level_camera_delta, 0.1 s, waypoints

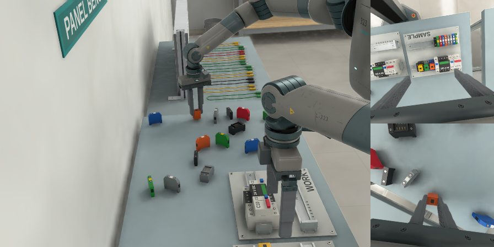R -2 796 1594, 0 100 0, -93 0 -36, 28. L 162 587 694, 0 100 0, 0 0 -100, 128. Base. Camera 834, -3 47 88, 100 6 0

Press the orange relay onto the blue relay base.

R509463472500499500472 L500500500500500500500 B500500500
